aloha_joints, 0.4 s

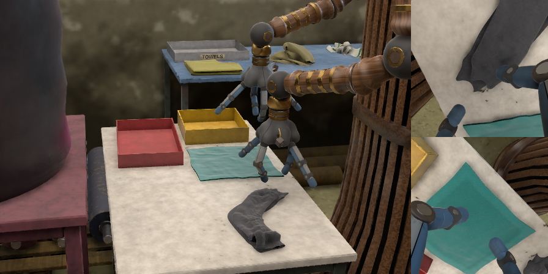R joints -38 -43 23 114 16 -74 -73, 246 -329 161, 0 0 -100, 2 100 0, 49, tips 0 -35 179, 146 0 157, 0 34 178, -146 0 157. L joints -81 -15 20 89 5 -74 -89, 279 -11 75, 0 0 -100, 86 50 0, 70, tips 0 45 179, 146 0 158, 0 -45 179, -146 0 157. Torso joints 773. Base. Camera 815 1563 808, -18 -92 -35, -98 19 1
[-1.419, -0.269, 0.353, 1.548, 0.093, -1.294, -1.562, 0.36, 0.000, 0.045, 0.179, 0.146, 0.000, 0.158, 0.000, -0.045, 0.179, -0.146, 0.000, 0.157, -0.657, -0.747, 0.400, 1.987, 0.278, -1.293, -1.274, 0.25, 0.000, -0.035, 0.179, 0.146, 0.000, 0.157, 0.000, 0.034, 0.178, -0.146, 0.000, 0.157, 0.773, 0.000, 0.000, 0.000]

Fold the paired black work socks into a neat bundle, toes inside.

[-1.420, -0.241, 0.348, 1.458, 0.036, -1.229, -1.544, 0.36, 0.000, 0.045, 0.179, 0.147, 0.000, 0.157, 0.000, -0.045, 0.179, -0.146, 0.000, 0.157, -0.657, -0.747, 0.400, 1.987, 0.278, -1.293, -1.274, 0.25, 0.000, -0.035, 0.179, 0.147, 0.000, 0.157, 0.000, 0.035, 0.179, -0.146, 0.000, 0.158, 0.773, 0.000, 0.000, 0.000]
